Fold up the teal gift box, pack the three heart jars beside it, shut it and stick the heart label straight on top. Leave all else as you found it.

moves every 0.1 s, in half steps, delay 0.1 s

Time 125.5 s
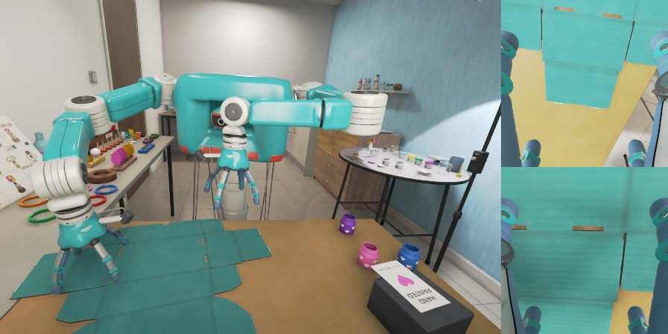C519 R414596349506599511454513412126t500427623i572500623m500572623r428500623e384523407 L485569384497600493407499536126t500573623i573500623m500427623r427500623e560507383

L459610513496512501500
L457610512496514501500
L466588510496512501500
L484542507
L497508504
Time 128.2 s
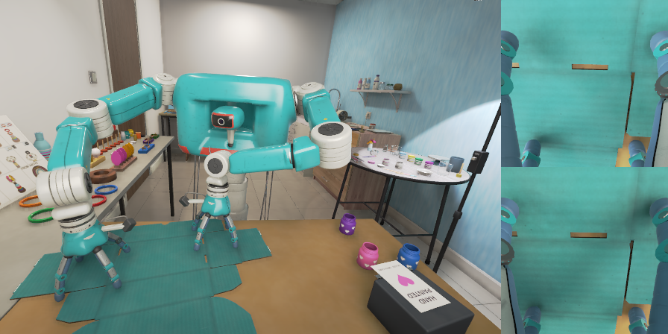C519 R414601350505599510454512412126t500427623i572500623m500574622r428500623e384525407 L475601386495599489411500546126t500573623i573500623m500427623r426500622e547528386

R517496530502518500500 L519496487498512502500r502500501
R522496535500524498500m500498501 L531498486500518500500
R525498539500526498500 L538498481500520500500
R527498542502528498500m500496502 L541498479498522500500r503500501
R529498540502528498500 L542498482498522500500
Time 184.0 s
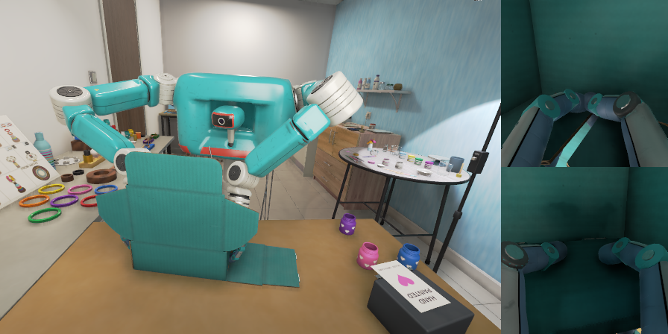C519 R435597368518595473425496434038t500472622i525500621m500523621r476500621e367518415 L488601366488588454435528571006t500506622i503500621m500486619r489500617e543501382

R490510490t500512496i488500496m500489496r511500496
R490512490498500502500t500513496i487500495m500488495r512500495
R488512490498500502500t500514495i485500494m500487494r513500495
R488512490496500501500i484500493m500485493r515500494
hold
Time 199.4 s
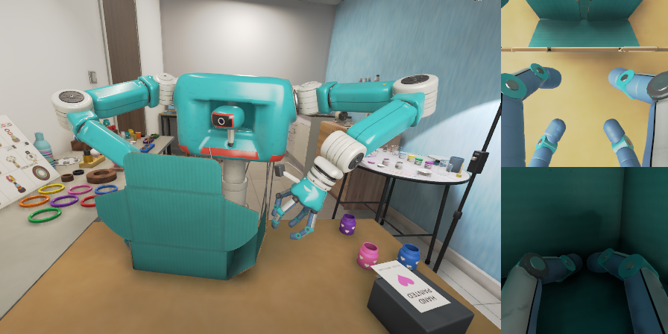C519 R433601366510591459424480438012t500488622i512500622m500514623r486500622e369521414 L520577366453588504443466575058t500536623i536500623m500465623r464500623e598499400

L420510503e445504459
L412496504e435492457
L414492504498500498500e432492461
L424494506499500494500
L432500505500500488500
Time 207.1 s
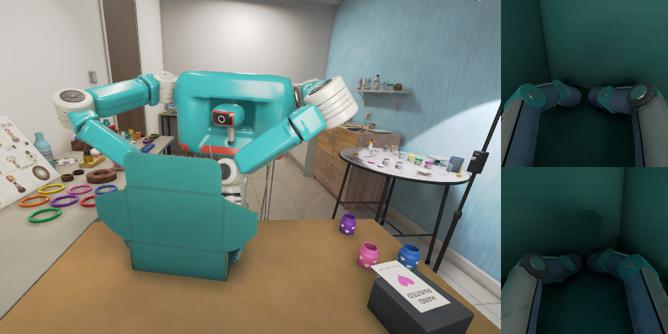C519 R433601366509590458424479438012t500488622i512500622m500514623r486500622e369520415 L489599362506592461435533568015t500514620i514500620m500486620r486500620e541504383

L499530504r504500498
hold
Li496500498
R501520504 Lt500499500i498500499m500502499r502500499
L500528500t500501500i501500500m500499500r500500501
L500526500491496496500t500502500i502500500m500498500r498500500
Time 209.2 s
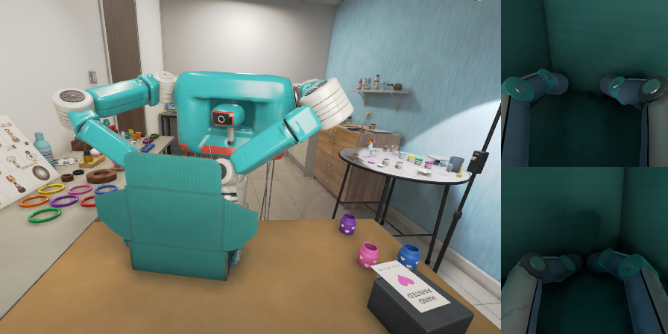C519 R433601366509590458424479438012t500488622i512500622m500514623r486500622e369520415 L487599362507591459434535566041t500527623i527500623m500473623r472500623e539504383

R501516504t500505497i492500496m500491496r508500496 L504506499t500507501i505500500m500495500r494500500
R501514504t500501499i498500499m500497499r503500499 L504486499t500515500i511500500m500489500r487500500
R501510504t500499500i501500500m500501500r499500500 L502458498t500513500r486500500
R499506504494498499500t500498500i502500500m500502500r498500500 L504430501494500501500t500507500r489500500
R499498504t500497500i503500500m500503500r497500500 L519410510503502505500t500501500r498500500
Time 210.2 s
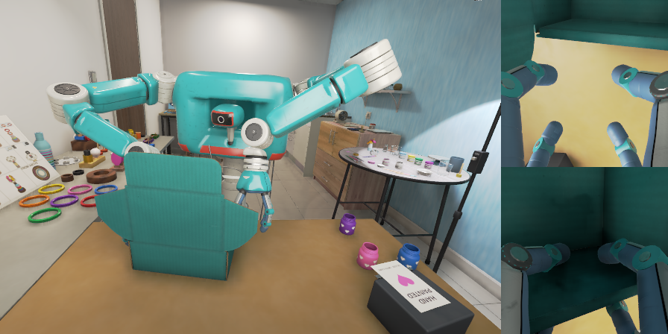C519 R433588367512589457421483441042t500472623i527500623m500528623r472500623e365514416 L508574366497595469433521571063t500539623i538500623m500462623r461500623e569483387

R482402507510540459500m500501500 L620506512511502506500
R478408510514544456500e447462543 L620510512509502506500e605494557
R475422512517546454500e451468546 L620514512509502506500
R478432510519546455500 L620516511509502506500
R478446508523544455500 L620520511507502503500
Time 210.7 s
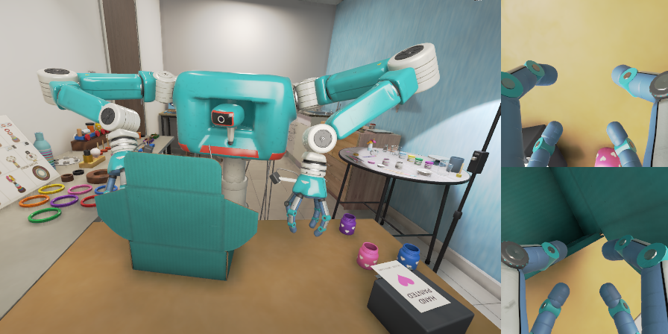C519 R427566369530586459405523479044t500472622i529500623m500529623r471500623e351505427 L540577370490597478434510574063t500539623i538500623m500462623r461500623e599481403

R481454505525544456500 L618520510507502503500
R481462503527544456500 L618522510509502506500
R484470499529542457500 L618522510509502506500e545502561
R489476496531540457500 L619522508511502506500
R491482494533540457500 L609518504513504508500
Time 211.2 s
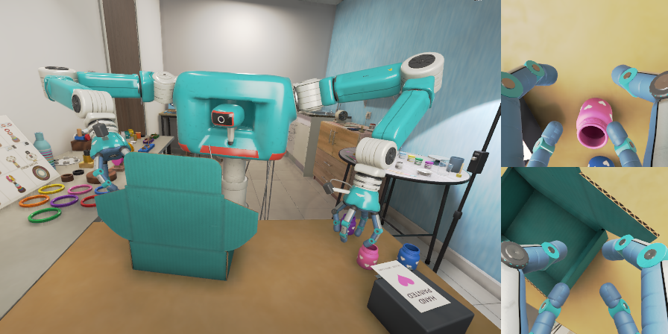C519 R424556369549579464423559526044t500472622i529500623m500529623r471500623e345504436 L572584372485598486434500575063t500539623i538500623m500462623r461500623e614483421

R491484492534540460500 L569510503
R493488493536538460500 L524502502
R494488491540536461500
R496490489542534461500
R500488490544532461500
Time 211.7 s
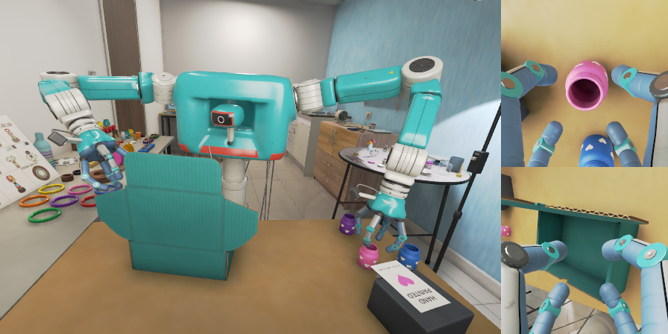C519 R422553367564570469460565565044t500472622i529500623m500529623r471500623e343507439 L581585372483598490435496576063t500538623i538500623m500462623r461500623e616484425

R500488490546532464500
R500488490547530464500e505510493
R502486488547528464500
R505482487549528467500
R505482487551526467500
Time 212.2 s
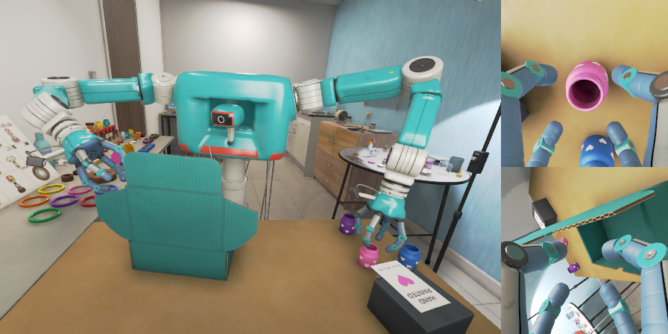C519 R423550363579556477506531595044t500472622i529500623m500529623r471500623e345511437 L581585372483598490435496576063t500538623i538500623m500462623r461500623e616484424

R505478487553522467500
R507476485555520468500
R507472483557518470500
R508470481558518472500
R510466479558516472500
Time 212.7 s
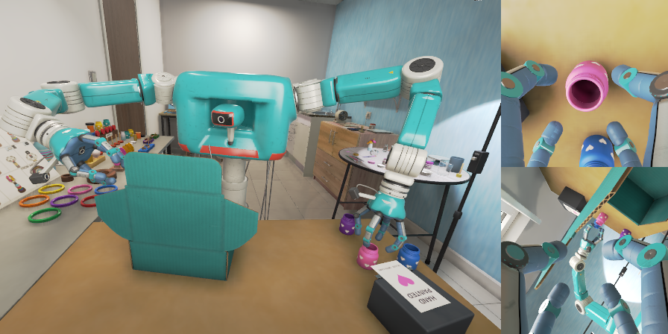C519 R425543359590541486526475593044t500472622i529500623m500529623r471500623e349513432 L581585372483598490435496576063t500538623i538500623m500462623r461500623e616484424

R512464478558512472500
R513462472560510475500
R513462472557508478500
R509474483535504486500
hold
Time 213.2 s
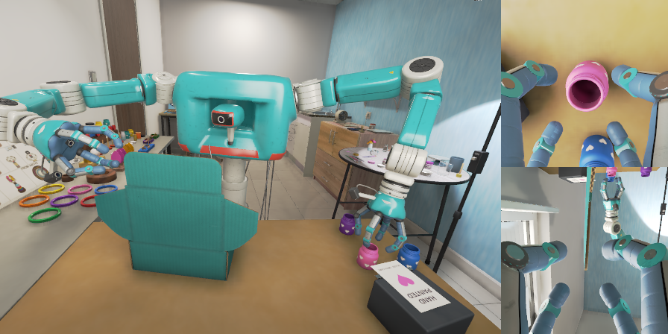C519 R428534352596525494523430567044t500472622i529500623m500529623r471500623e355513424 L581585372483598490435496576063t500538623i538500623m500462623r461500623e616484424

hold
R500498502500500500500
R500498502
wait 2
R499496504
R501496506 L501496504
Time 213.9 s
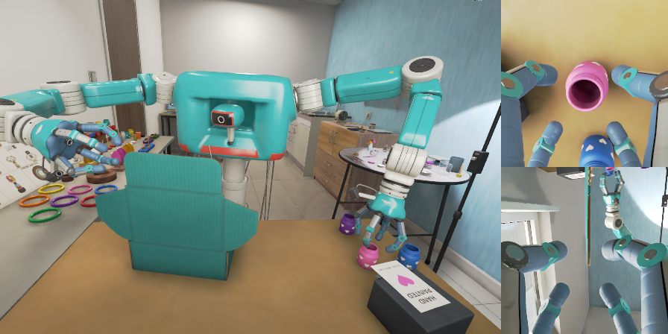C519 R428534352597525494523429567044t500472622i529500623m500529623r471500623e355513424 L581585372483598490435496576063t500538623i538500623m500462623r461500623e616484424

R501496504
hold
L500498502
hold
R500496502 L500502502t500495500i495500500m500505500r505500500
L500516500502500500500
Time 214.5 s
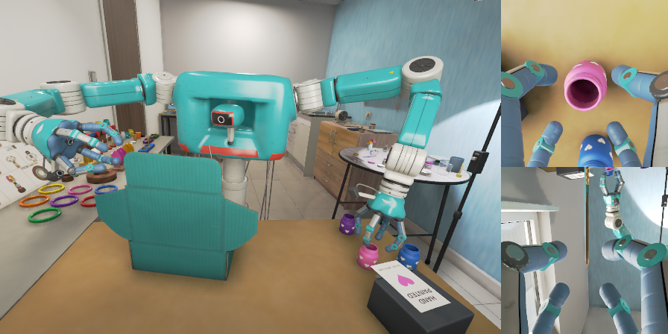C519 R428534353597525494523429567044t500472622i529500623m500529623r471500623e355513424 L581585373483598490435496576061t500537623i538500623m500462623r462500623e616484425

L502530498502500502500t500495500i495500500m500505500r505500500
L502536500t500495500i495500500m500505500r505500500
L500536500t500495500i495500500m500505500r506500500
L500536502t500495500i495500500m500505500r505500500
L500530502t500495500i495500500m500505500r506500500
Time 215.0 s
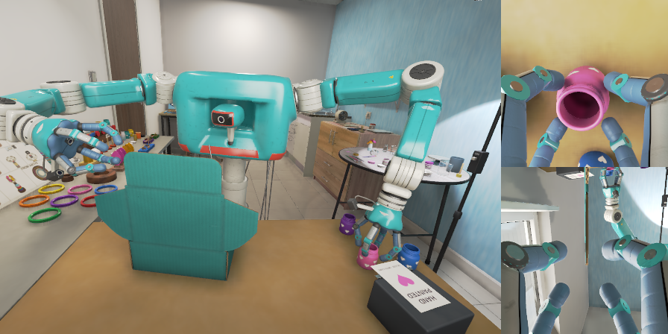C519 R428534353597525494523429567044t500472622i529500623m500529623r471500623e355513424 L581595372482598491435495576046t500529623i530500623m500470623r470500623e614488419

L502516502t500495500i499500500m500505500r506500500
Lt500498499i497500499m500503499r503500499
Lt500494498i490500497m500510497r509500497
Lt500490496i483500494m500516494r515500494
Lt500488495i482500493m500517493r517500493
hold
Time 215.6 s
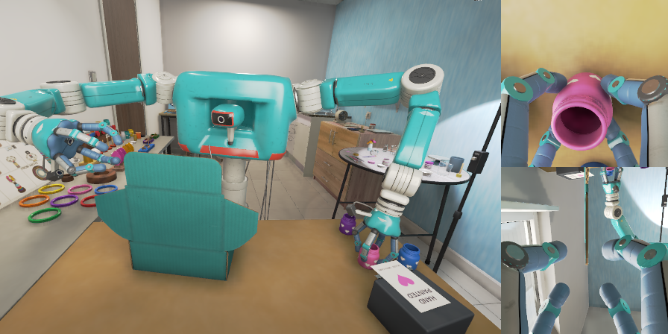C519 R428534352597525494523429567044t500472622i529500623m500529623r471500623e355513424 L581597372482598491435495576041t500527623i528500623m500472623r473500623e614490418

Lr516500494
Lt500489496
L498492500
L494472501
L474454499
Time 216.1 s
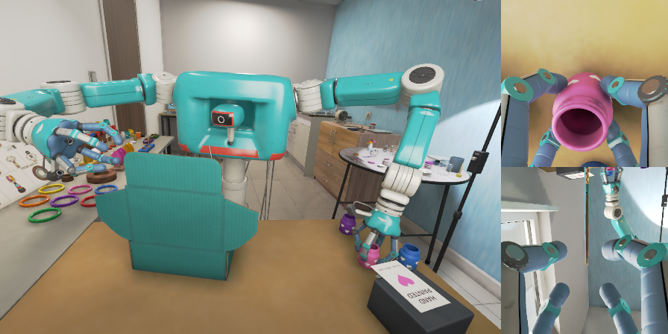C519 R428534352597525494523429567044t500472622i529500623m500529623r471500623e355513424 L581595372482598491435495576041t500527623i528500623m500473623r473500623e614489419

L431458499
L394468498
L379474495
L377474495
L376472497
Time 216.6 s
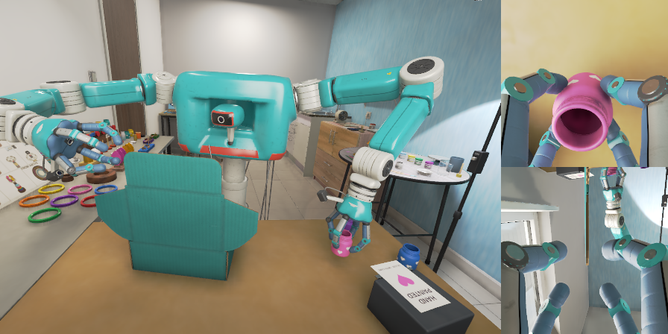C519 R428534352597525494523429567044t500472622i529500623m500529623r471500623e355513424 L558588371482598491435495576041t500527623i528500623m500473623r473500623e609486413

L378470499
L380468498
L380466498
L380464498e418488448
L380464498e408490450
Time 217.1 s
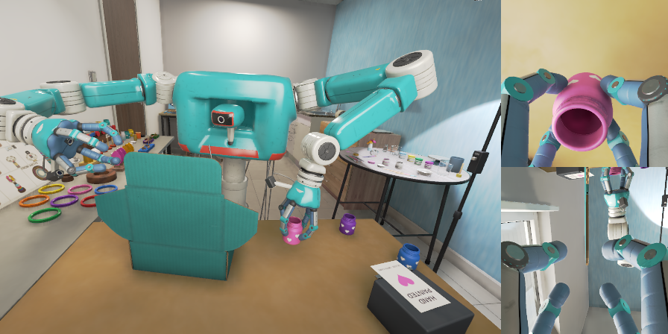C519 R428534352597525494523429567044t500472622i529500623m500529623r471500623e355513424 L521579371482598491435495576041t500527623i528500623m500473623r473500623e587484394

L378468497e405494456
L378474497e401496463
L378482497
L378490497
L378504499
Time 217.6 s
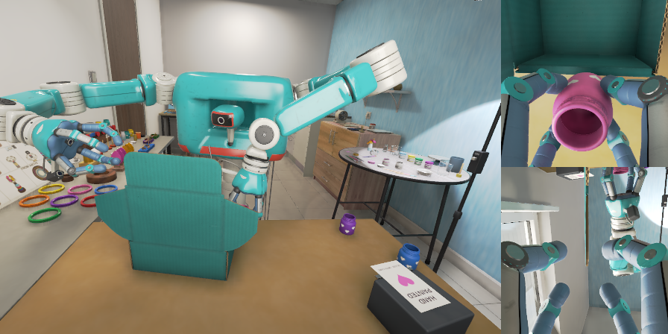C519 R428534352597525494523429567044t500472622i529500623m500529623r471500623e355513424 L488574369482598491435495576041t500527623i528500623m500473623r473500623e560485385

L380518498
L380530498
L385540497
L389546497
L402550500
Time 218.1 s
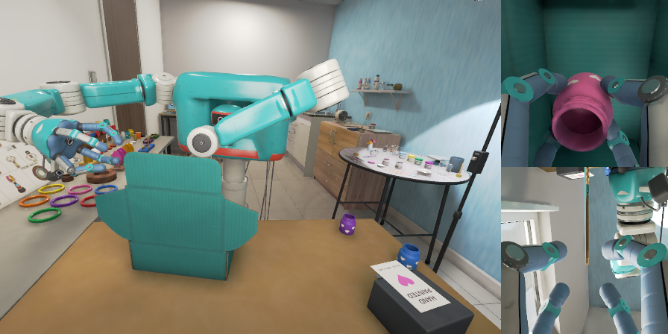C519 R428534352597525494523429567044t500472622i529500623m500529623r471500623e355513424 L456583368482598491435495576041t500527623i528500623m500473623r473500623e530498384

L441558499
L480560498
L500546500
L502526502e493514505
hold
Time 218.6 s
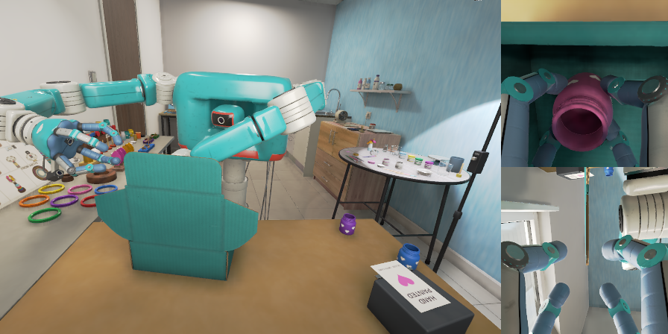C519 R428534352597525494523429567044t500472622i529500623m500529623r471500623e355513424 L449597368481598491435495576041t500527623i528500623m500473623r473500623e521509388

L500500500
hold
hold
L502498502t500493498i489500497m501511497r511500497
Lt500498499i497500499m500503499r503500499
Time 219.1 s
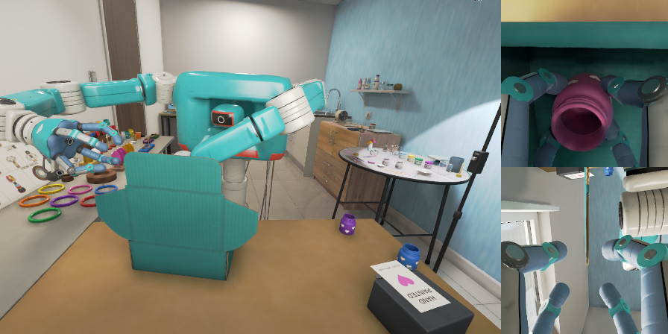C519 R428534353597525494523429567044t500472622i529500623m500529623r471500623e355513424 L449597368482598491435495576041t500527623i528500623m500472623r473500623e520509388

L502496502t500501500i501500500m500499500r499500500
L502492502t500502500i502500500m500498500r498500500
L502470502t500503500i503500500m500497500r497500500
L509446504t500505500i505500500m500495500r495500500
L544436512502506502500t500509500i508500500m500492500r492500500
